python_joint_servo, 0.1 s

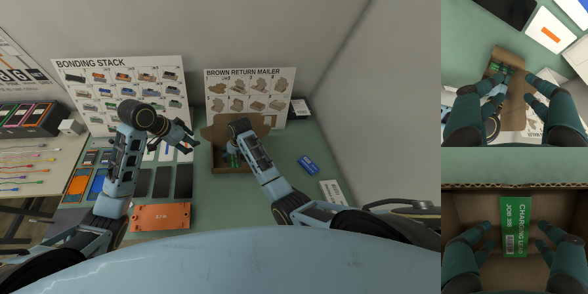R joints 13 -3 -18 85 1 -98 -67, 452 -116 877, 0 0 -100, 7 100 0, 73, tips 19 -45 131, 19 45 132, -19 44 132, -19 -43 132. L joints 17 12 -21 117 38 -103 -116, 444 64 1056, 17 -44 -88, 90 43 -4, 33, tips 18 24 132, 19 -24 131, -19 -24 131, -19 24 131. Torso joints 853. Base. Head -7 59. Camera 121 -8 1538, 51 -6 -86, -12 -99 0
right.servo_j([0.235, -0.053, -0.317, 1.475, 0.022, -1.710, -1.176])
right.gripper.move(0.073)
right.move_thumb(0.019, -0.045, 0.131)
right.move_index(0.019, 0.045, 0.132)
right.move_middle(-0.019, 0.044, 0.132)
right.move_ring(-0.019, -0.043, 0.132)
left.servo_j([0.293, 0.204, -0.362, 2.034, 0.667, -1.805, -2.028])
left.gripper.move(0.033)
left.move_thumb(0.018, 0.024, 0.132)
left.move_index(0.019, -0.024, 0.131)
left.move_middle(-0.019, -0.024, 0.131)
left.move_ring(-0.019, 0.024, 0.131)
torso.move(0.853)
base.move(0.000, 0.000, 0.000)
head.move(-0.119, 1.030)

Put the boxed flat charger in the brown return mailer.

right.servo_j([0.244, -0.052, -0.318, 1.629, 0.027, -1.871, -1.171])
right.gripper.move(0.112)
right.move_thumb(0.019, -0.064, 0.132)
right.move_index(0.019, 0.066, 0.131)
right.move_middle(-0.019, 0.067, 0.131)
right.move_ring(-0.019, -0.066, 0.131)
